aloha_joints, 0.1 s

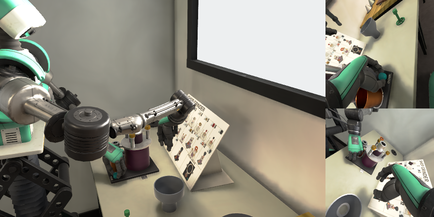R joints 69 56 -71 88 111 -71 -67, 483 -209 201, 0 0 -100, 0 100 0, 30, tips 15 24 124, 24 69 125, 6 70 125, -10 40 66, -22 39 59. L joints 34 28 -83 114 5 -64 38, 312 -62 31, 12 9 -99, -67 74 -1, 17, tips 15 -29 124, 23 -62 125, 6 -60 126, -10 -43 56, -22 -42 51. Torso joints 318. Base. Camera 172 -972 651, 34 87 -35, 93 -37 -2
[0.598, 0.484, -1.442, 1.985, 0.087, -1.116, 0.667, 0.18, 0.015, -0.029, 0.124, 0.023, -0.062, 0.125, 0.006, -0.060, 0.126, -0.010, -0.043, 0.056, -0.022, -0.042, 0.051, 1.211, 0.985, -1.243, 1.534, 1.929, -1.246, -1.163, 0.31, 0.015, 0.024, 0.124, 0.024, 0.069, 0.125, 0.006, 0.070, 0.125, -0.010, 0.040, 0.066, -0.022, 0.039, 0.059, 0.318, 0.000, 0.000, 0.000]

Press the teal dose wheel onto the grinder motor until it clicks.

[0.598, 0.479, -1.442, 1.981, 0.088, -1.127, 0.668, 0.19, 0.015, -0.028, 0.124, 0.023, -0.063, 0.125, 0.006, -0.062, 0.126, -0.010, -0.043, 0.056, -0.022, -0.042, 0.051, 1.212, 0.984, -1.243, 1.534, 1.929, -1.246, -1.163, 0.31, 0.015, 0.024, 0.124, 0.023, 0.069, 0.125, 0.006, 0.069, 0.125, -0.010, 0.040, 0.066, -0.021, 0.039, 0.059, 0.317, 0.000, 0.000, 0.000]
